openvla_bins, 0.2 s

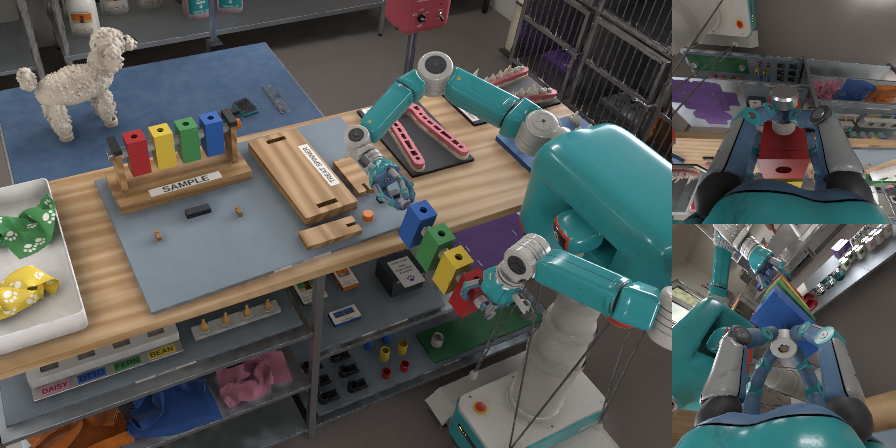R 164 -55 1642, 50 72 -48, -14 62 78, 21, tips 0 -17 122, 17 0 122, 0 17 122, -17 0 122. L 323 171 1480, -21 51 83, -27 79 -55, 36, tips 0 9 121, 10 0 122, 0 -40 123, -39 0 122. Base. Camera 1256, 6 -72 -69

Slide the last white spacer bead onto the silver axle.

130 131 126 128 128 128 13 128 128 128 128 128 128 128 128 128 128 128 128 128 128 128 128 128 128 43 128 128 128 128 128 128 128 128 128 128 128 128 128 128 128
